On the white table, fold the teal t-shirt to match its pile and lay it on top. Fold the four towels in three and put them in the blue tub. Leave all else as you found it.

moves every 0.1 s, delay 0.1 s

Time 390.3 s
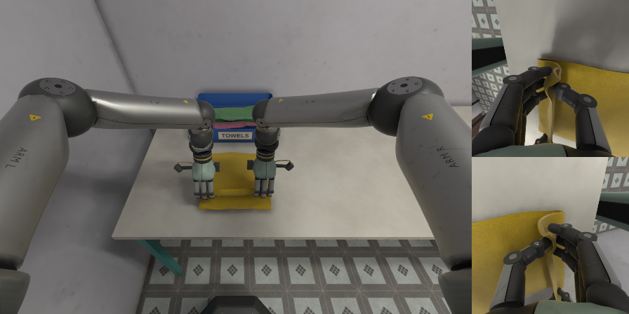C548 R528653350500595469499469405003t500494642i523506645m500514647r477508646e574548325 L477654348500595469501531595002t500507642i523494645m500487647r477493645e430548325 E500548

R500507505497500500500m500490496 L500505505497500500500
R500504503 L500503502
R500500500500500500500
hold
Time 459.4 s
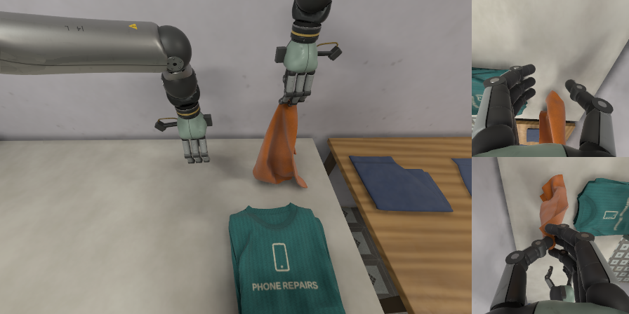C548 R541571374500600500508500400000t500495643i523501643m500512647r477502644e572495304 L476609359506600505492496600049t500534645i523468647m500467647r477467647e412519313 E500548

R499490497500515500500e493497498 L495495491502497497500i500499500
R499489497500516500500e492497498 L495494491503497497500
R500489497500516500500e491496497 L495494491503497496500
R499488497500516500500e491497498 L495494490502497496500
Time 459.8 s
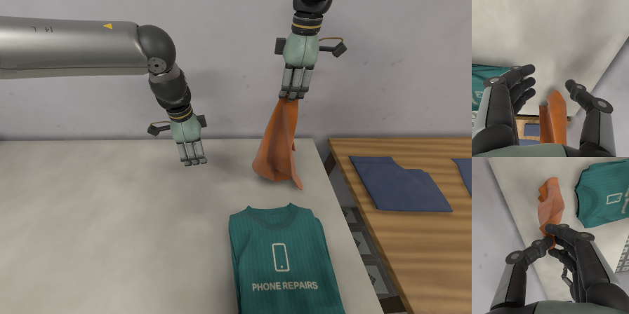C548 R541567373500600500484500401000t500495642i523501643m500512647r477502644e570493302 L474607356511599509488492599049t500534645i523467647m500467647r477467647e405519309 E500548

R499488497500516500500e491497498 L495494490502497497500
R499488496500516500500e490496497 L495494491502497497500
R499489496500516500500e491497497 L495494490502497497500
R498488495500516500500e491497498 L494494490502498497500
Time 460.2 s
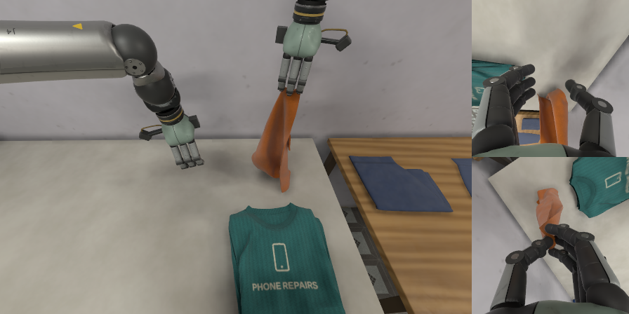C548 R540562373500600500461500408000t500495642i523501643m500512647r477502644e568490300 L471604352515598513483490598049t500534645i523467647m500467647r477467647e398519305 E500548

R499488495500516500500e490496497 L494494490502497497500
R498488495500515500500e490495495 L495494490502497497500
R498488495500515500500e490495496 L495494490502497497500t500501500m500499500
R498489495500516500500e491497498 L495493490502497497500
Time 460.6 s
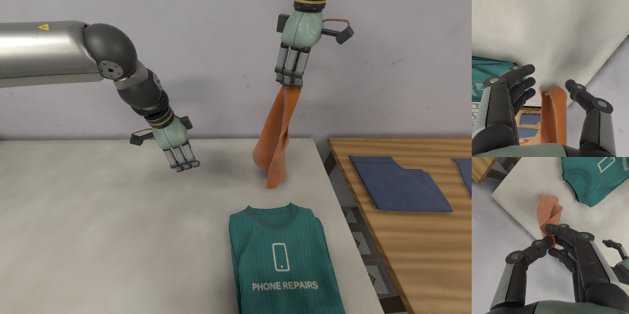C548 R539557371500600500440500420000t500496642i523501643m500512647r477502644e565488297 L469602349519597517478488597050t500534645i523467647m500467647r477467647e391520300 E500548

R498490495500516500500e491498497 L495494490502497497500
R499490494500516500500e491497496 L495494490502497497500
R499490494500515500500e492496496 L496494491502497497500
R498490493500515500500e492496496 L496494491502497497500
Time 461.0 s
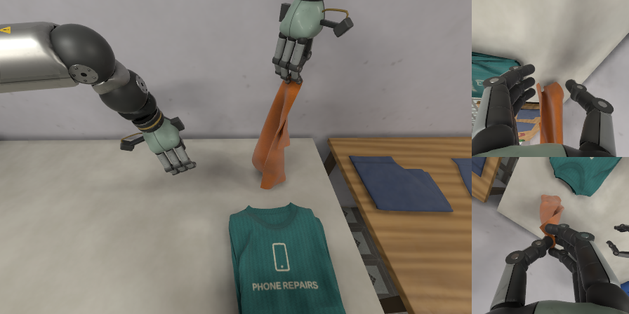C548 R538552370500600500423500437000t500496642i523501643m500512648r477502644e563485294 L466599345523595521473486595051t500535645i523467647m500467647r477467647e385521295 E500548

R498492493500516500500e494497498 L496495491502497497500
R498492494500516500500e494498498 L496495492503497497500
R498492495500516500500e493498498 L497495493503497497500
R498493494500516500500e494499499 L497496493502497497500
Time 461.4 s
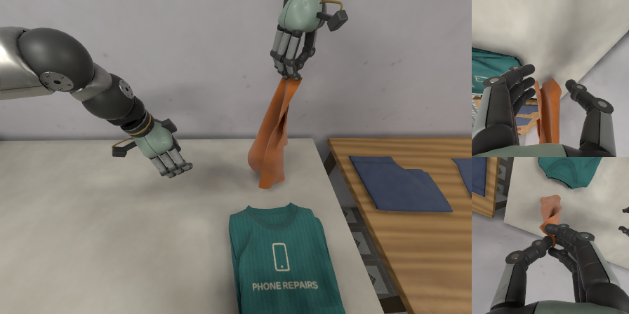C548 R537549368500600500410500457000t500496642i523501643m500512648r477502644e561484292 L464598342527593526467483593051t500535645i523467647m500466647r477467647e380523290 E500548

R499494494500515500500e495499499 L497496493502497497500t500501500i500499500r500499500
R499495495500515500500e495498498 L498496494502498497500
R499496495500515500500e495498497 L499496494502498498500
R500497496500509500500t500509496 L499498496501498499500
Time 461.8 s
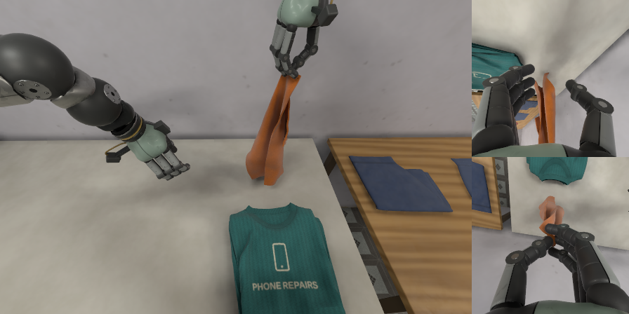C548 R535547366500600500402500479000t500496642i523501643m500512648r477502644e560482291 L463596340529591530463482591051t500535645i523466647m500466647r477466647e376525286 E500548

L500499498
hold
hold
Ri500499500m500487495
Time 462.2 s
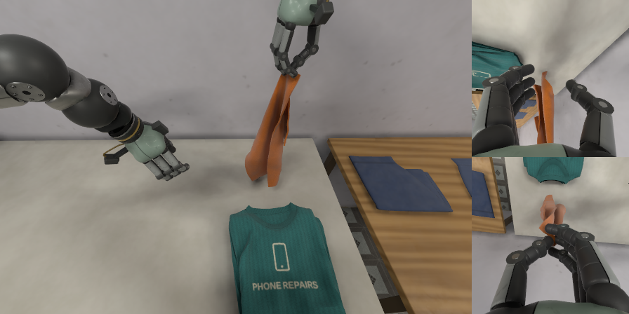C548 R535547366500600500402500481000t500496643i523501643m500513648r477502644e560482290 L463596340529591530462482591051t500535645i523466647m500466647r477466647e376525285 E500548

hold
R502499498500501500500 L502499499
R503500498
L502499499
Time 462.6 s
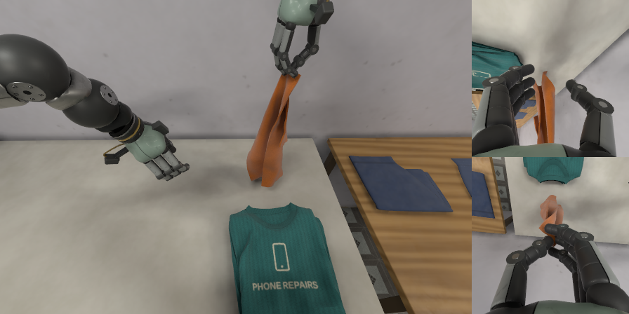C548 R536547366500600500402500482000t500496643i523500643m500513648r477502644e560482291 L463596340529591530462482591051t500535645i523466647m500466647r477466647e376525286 E500548

hold
hold
hold
hold
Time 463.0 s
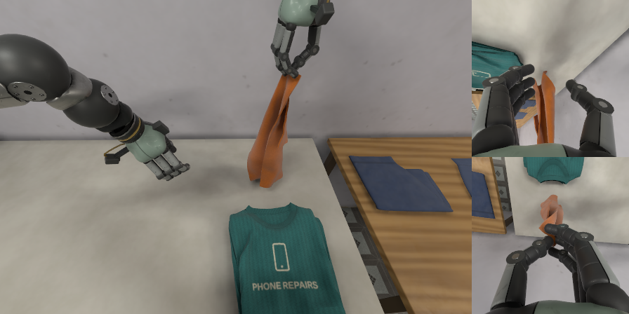C548 R536547366500600500402500482000t500496643i523500643m500513648r477502644e560482290 L463596340529591530462482591051t500535645i523466647m500466647r477466647e376525286 E500548

hold
hold
hold
hold
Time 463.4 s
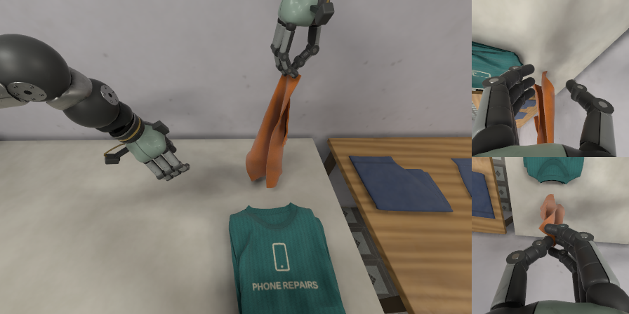C548 R536547366500600500402500482000t500496643i523500643m500513648r477502644e560482290 L463596340529591530462482591051t500535645i523466647m500466647r477466647e376525286 E500548

hold
hold
hold
hold
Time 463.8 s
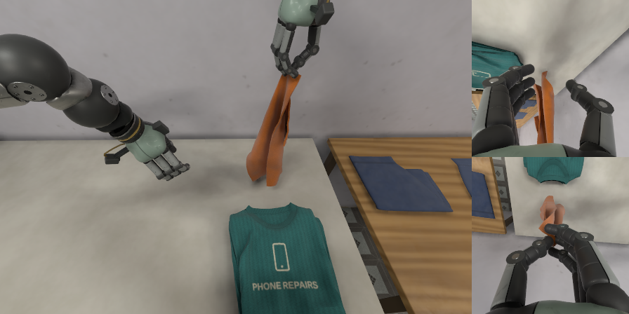C548 R536547366500600500402500482000t500496643i523500643m500513648r477502644e560482291 L463596340529591530462482591051t500535645i523466647m500466647r477466647e376525286 E500548

hold
hold
hold
hold
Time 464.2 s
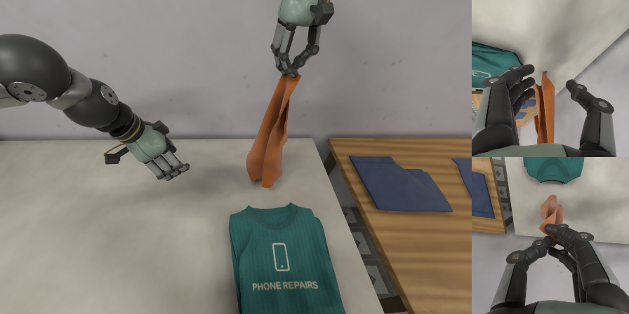C548 R536547366500600500402500482000t500496643i523500643m500513648r477502644e560482290 L463596340529591530462482591051t500535645i523466647m500466647r477466647e376525286 E500548

hold
hold
hold
hold
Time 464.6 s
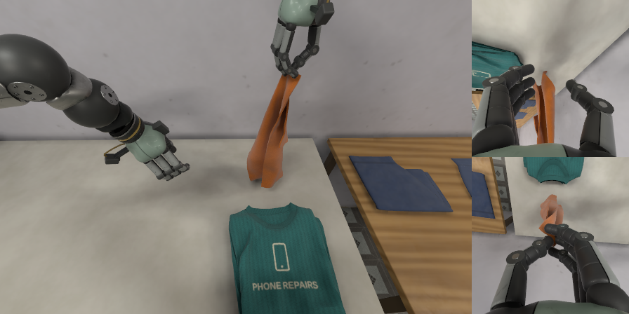C548 R536547366500600500402500482000t500496643i523500643m500513648r477502644e560482290 L463596340529591530462482591051t500535645i523466647m500466647r477466647e376525286 E500548

hold
hold
hold
hold
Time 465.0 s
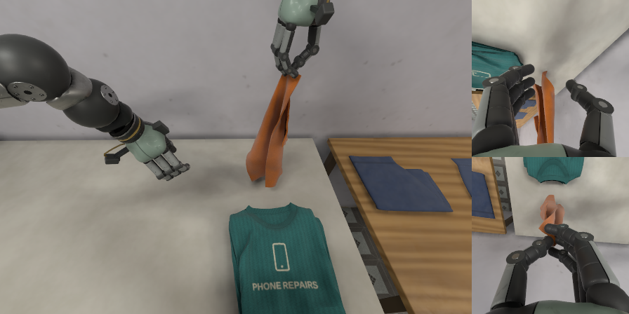C548 R536547366500600500402500482000t500496643i523500643m500513648r477502644e560482290 L463596340529591530462482591051t500535645i523466647m500466647r477466647e376525286 E500548

hold
hold
hold
hold
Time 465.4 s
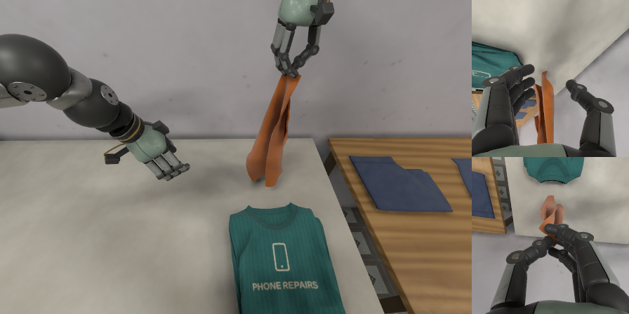C548 R536547366500600500402500482000t500496643i523500643m500513648r477502644e560482290 L463596340529591530462482591051t500535645i523466647m500466647r477466647e376525286 E500548

hold
B499503500
B499508500
B498515500
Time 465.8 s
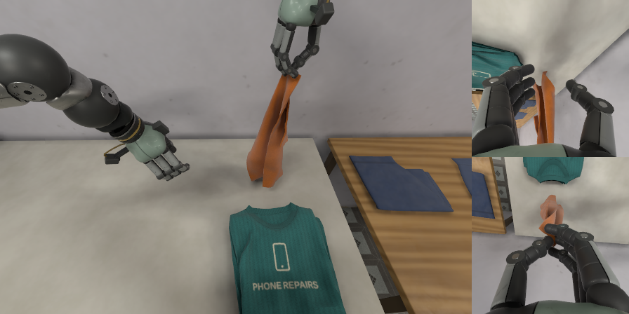C548 R536547366500600500402500482000t500496643i523500643m500513648r477502644e559482290 L463596340529591530462482591051t500535645i523466647m500466647r477466647e375525285 E500548

B496522500
B495529500
B494534500
B493540501
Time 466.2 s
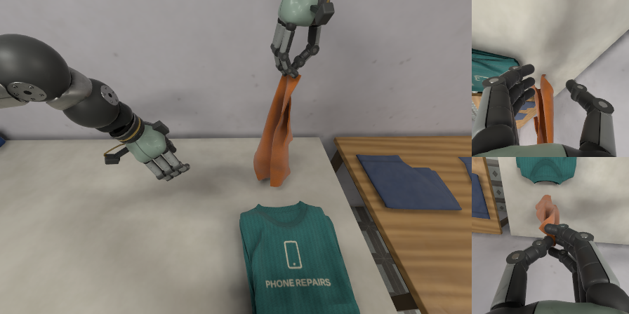C548 R536547366500600500402500482000t500496643i523500643m500513648r477502644e560482290 L463596340529591530462482591051t500535645i523466647m500466647r477466647e375525285 E500548

B493545501
B492550500
B491553500
B490557500
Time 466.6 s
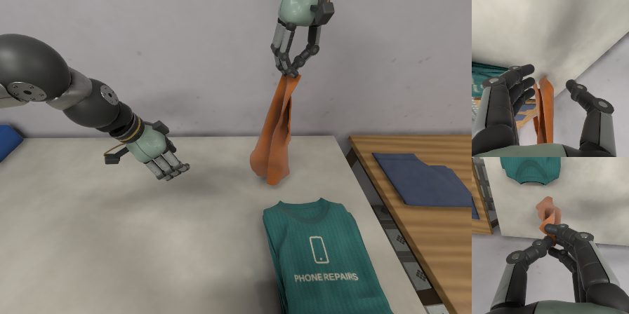C548 R536547366500600500402500482000t500496643i523500643m500513648r477502644e560482290 L463596340529591530462482591051t500535645i523466647m500466647r477466647e376525285 E500548

B490561500
B490564501
B489566501
B488567500
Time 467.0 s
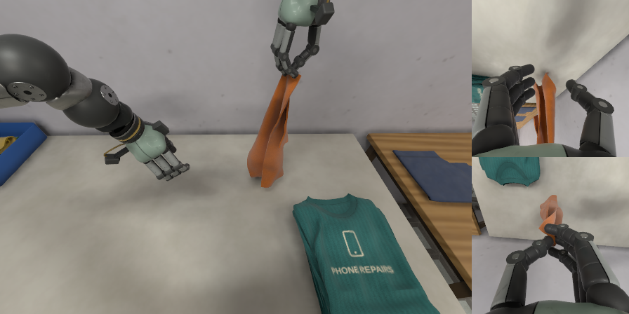C548 R536547366500600500402500482000t500496643i523500643m500513648r477502644e560482290 L463596340529591530462482591051t500535645i523466647m500466647r477466647e376525285 E500548

B489567500
B489567501
B489567501
B489565500
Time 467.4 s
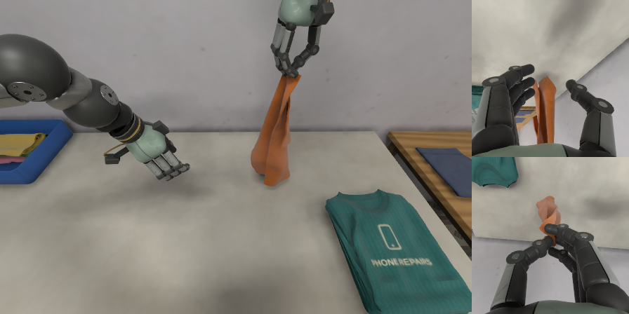C548 R536547366500600500402500482000t500496643i523500643m500513648r477502644e560482291 L463596340530591530462482591051t500535645i523466647m500466647r477466647e376525286 E500548

B489563500
B490561501
B491558501
B491553500
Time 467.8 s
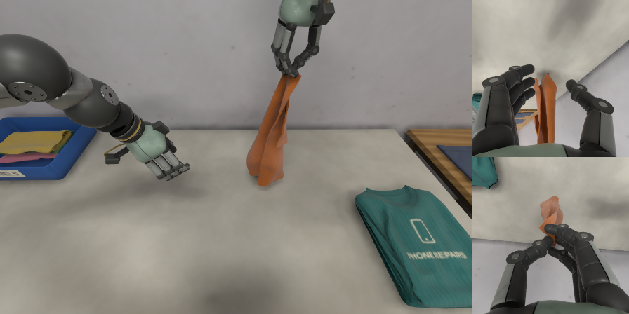C548 R536547366500600500402500482000t500496643i523500643m500513648r477502644e561482291 L463596340530591530462482591051t500535645i523466647m500466647r477466647e377525286 E500548

B491549500
B493544500
B494540500
B494533500
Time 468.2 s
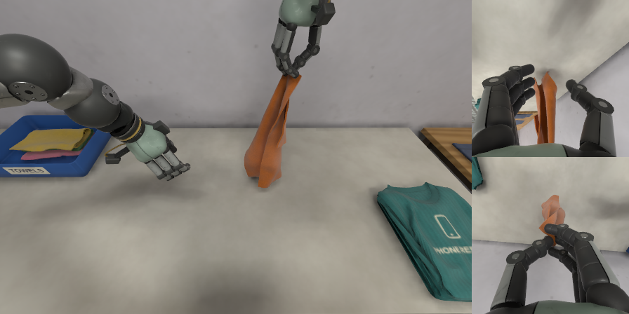C548 R536547366500600500402500482000t500496643i523500643m500513648r477502644e561482291 L464596340530591530462482591051t500535645i523466647m500466647r477466647e377525286 E500548

B495527501
R502499498 B497521501
B498515500
B498508499
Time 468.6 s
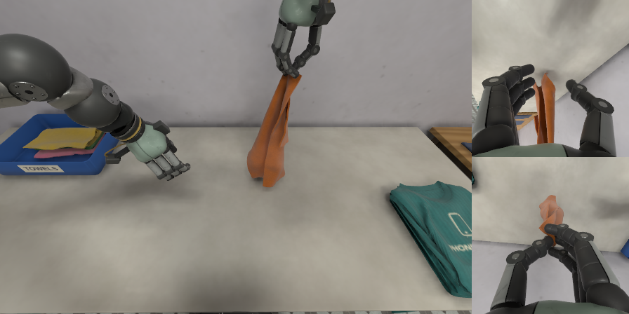C548 R536547366501600500402501482000t500496643i523500643m500513648r477502644e561482291 L464596340530591530462482591051t500535645i523466647m500466647r477466647e377525286 E500548

hold
hold
hold
hold
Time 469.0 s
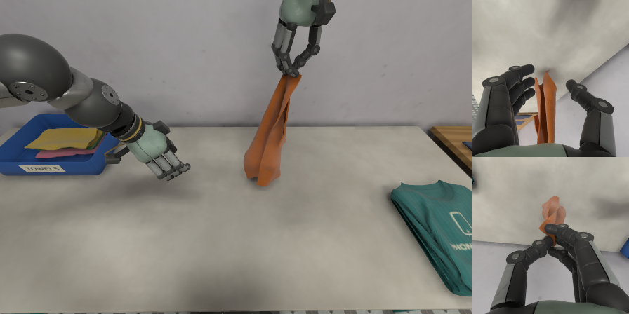C548 R536547366500600500402500482000t500496643i523500643m500513648r477502644e560482291 L463596340529591530462482591051t500535645i523466647m500466647r477466647e376525286 E500548

hold
hold
hold
hold
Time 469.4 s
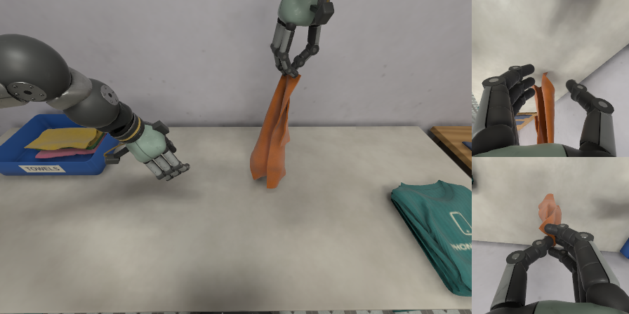C548 R536547366500600500402500482000t500496643i523500643m500513648r477502644e560482290 L463596340530591530462482591051t500535645i523466647m500466647r477466647e376525286 E500548

hold
hold
hold
hold
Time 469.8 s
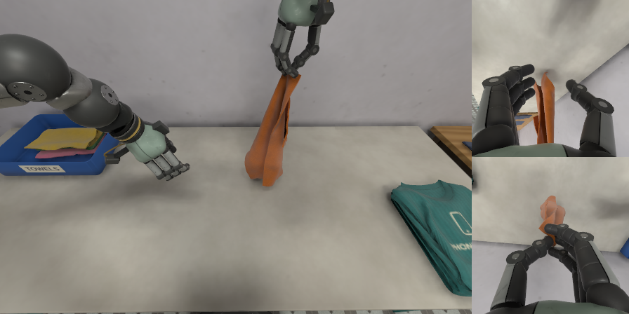C548 R536547366500600500402500482000t500496643i523500643m500513648r477502644e560482290 L463596340529591530462482591051t500535645i523466647m500466647r477466647e376525286 E500548

hold
hold
hold
hold
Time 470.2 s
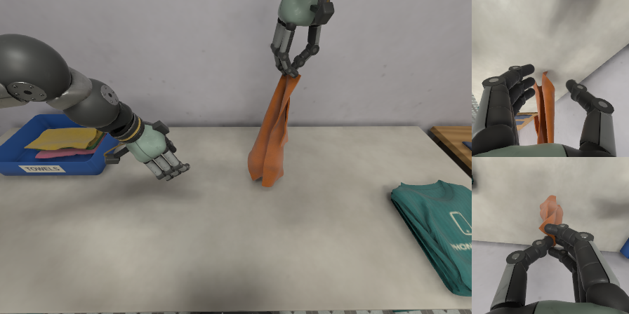C548 R536547366500600500402500482000t500496643i523500643m500513648r477502644e560482290 L463596340529591530462482591051t500535645i523466647m500466647r477466647e376525286 E500548

hold
hold
hold
hold
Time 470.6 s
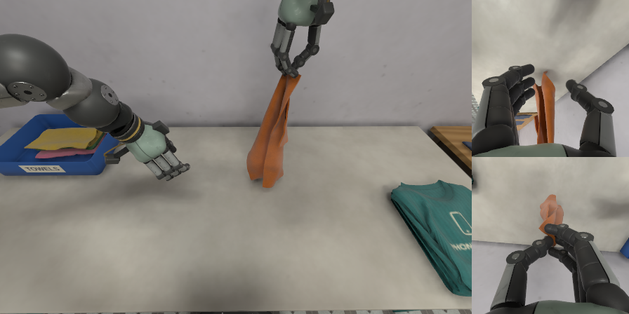C548 R536547366500600500402500482000t500496643i523500643m500513648r477502644e560482290 L463596340529591530462482591051t500535645i523466647m500466647r477466647e376525286 E500548

hold
hold
hold
hold
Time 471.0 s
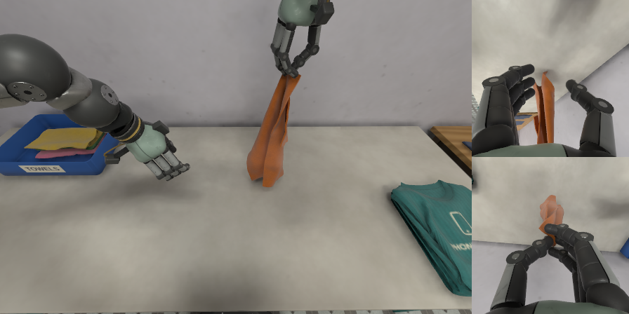C548 R536547366500600500402500482000t500496643i523500643m500513648r477502644e560482290 L463596340529591530462482591051t500535645i523466647m500466647r477466647e376525286 E500548

hold
hold
hold
hold
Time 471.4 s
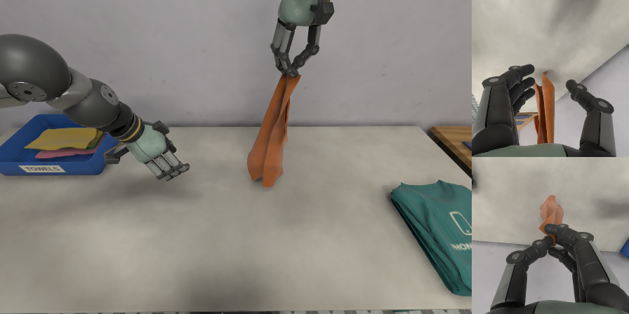C548 R536547366500600500402500482000t500496643i523500643m500513648r477502644e560482290 L463596340529591530462482591051t500535645i523466647m500466647r477466647e376525286 E500548

hold
hold
hold
hold
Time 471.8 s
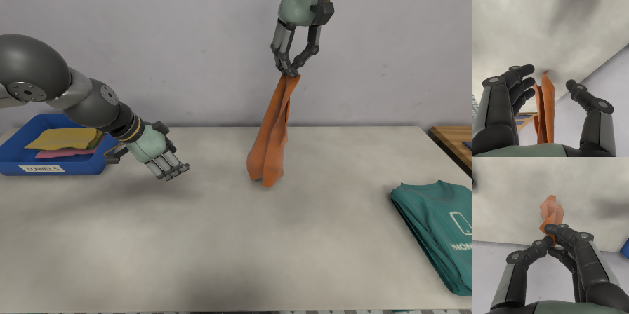C548 R536547366500600500402500482000t500496643i523500643m500513648r477502644e560482290 L463596340529591530462482591051t500535645i523466647m500466647r477466647e376525286 E500548

hold
hold
hold
hold
hold
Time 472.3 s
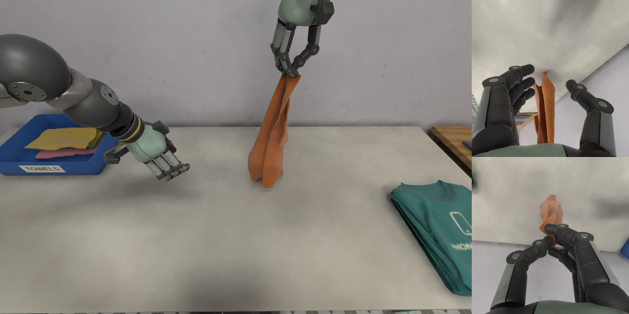C548 R536547366500600500402500482000t500496643i523500643m500513648r477502644e560482290 L463596340529591530462482591051t500535645i523466647m500466647r477466647e376525286 E500548

hold
hold
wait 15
L507498498502497497500t500499500i500501500r500501500
L514496498503494495500m500501500
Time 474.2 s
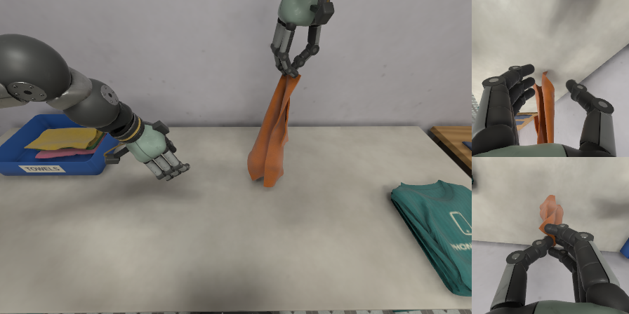C548 R536547366500600500402500482000t500496643i523500643m500513648r477502644e560482290 L463596340530590530462482591051t500535645i523466647m500466647r477466647e376525285 E500548

L518495498504494494500t500497500i500502500m500502500r500502500
L521495499504494493500t500499500r500501500
L523495499504493493500t500497500r500501500
L525494498504493494500t500494499i500504499m500503499r500503499
